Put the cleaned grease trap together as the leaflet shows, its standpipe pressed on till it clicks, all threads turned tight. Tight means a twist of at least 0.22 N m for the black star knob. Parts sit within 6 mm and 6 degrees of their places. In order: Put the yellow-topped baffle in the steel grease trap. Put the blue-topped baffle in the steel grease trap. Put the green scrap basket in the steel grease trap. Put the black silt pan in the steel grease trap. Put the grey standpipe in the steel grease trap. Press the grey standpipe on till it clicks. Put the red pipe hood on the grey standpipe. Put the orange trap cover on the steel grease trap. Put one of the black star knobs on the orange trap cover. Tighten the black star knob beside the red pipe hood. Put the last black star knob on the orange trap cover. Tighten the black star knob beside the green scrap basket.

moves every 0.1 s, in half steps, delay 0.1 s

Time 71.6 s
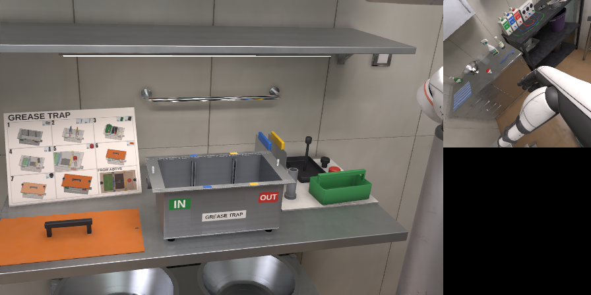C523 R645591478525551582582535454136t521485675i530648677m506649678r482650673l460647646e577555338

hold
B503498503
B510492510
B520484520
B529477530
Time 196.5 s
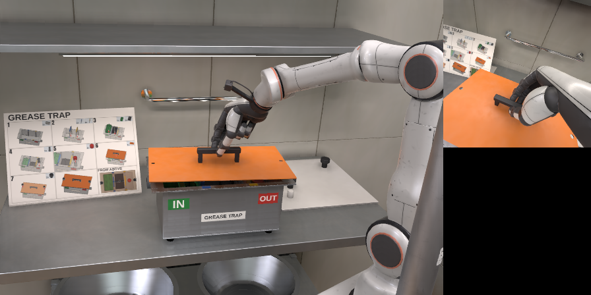C523 R505630557464593494483500599010t522551676i533582678m510582677r486561579l469559572e597542450

hold
R503494499
hold
R502494501
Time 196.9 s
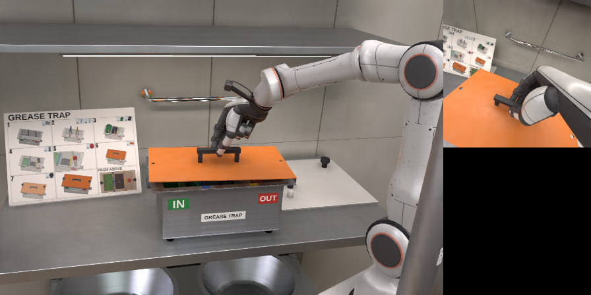C523 R505630558464593494483500599010t522551676i533582678m510582677r486561579l469559572e597542450

R503496502
R503496502
R503496499
R502496497
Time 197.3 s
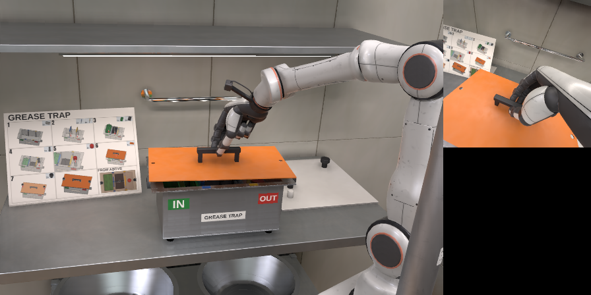C523 R504630558464593494483500599010t522551676i533583678m510582677r486561579l469559572e597542450

hold
R503494495
R503494495501500498500
R503496495
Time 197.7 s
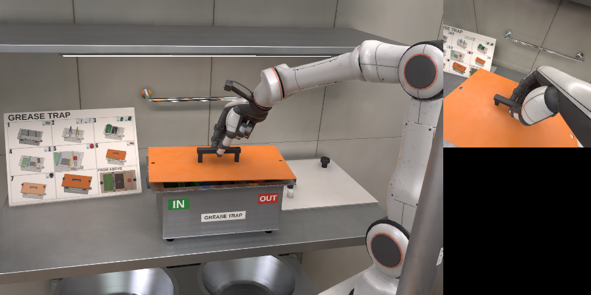C523 R505630557464593494483500599010t522551676i533582678m510582677r486561579l469559572e597542450

R503496495t502526491
hold
R503494499
hold
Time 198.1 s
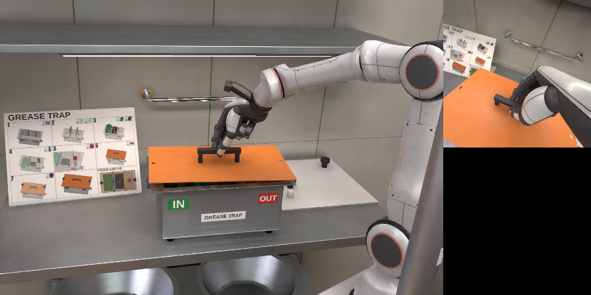C523 R505630557465593494483499599010t522551676i533582678m510582677r486561579l469559572e597542449

R502496501
R502494501
hold
hold
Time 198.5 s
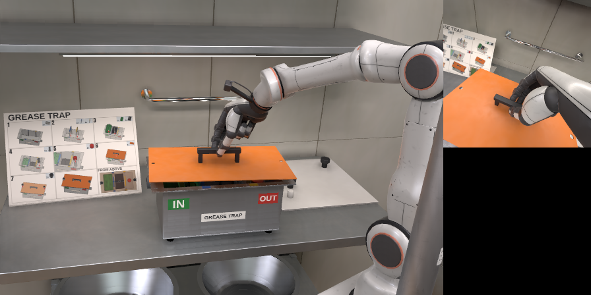C523 R505630557465593494483500599010t522551676i533582678m510582677r486561579l469559572e597542450

hold
hold
R502496501
R502496504
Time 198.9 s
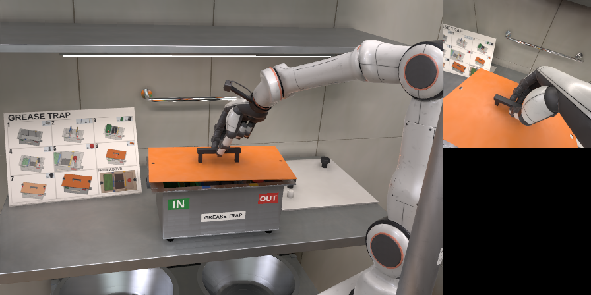C523 R505630558465593494483500599010t522551676i533582678m510582677r486561579l469559572e597542450

R502494504
hold
R503496499
R502496497
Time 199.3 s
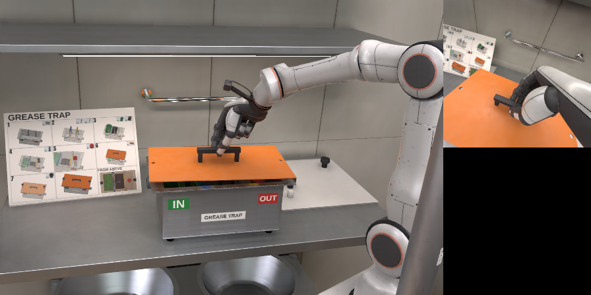C523 R505630558465593494483500599010t522551676i533582678m510582677r486561579l469559572e597542450

R503496495
R504494493
hold
R503496495
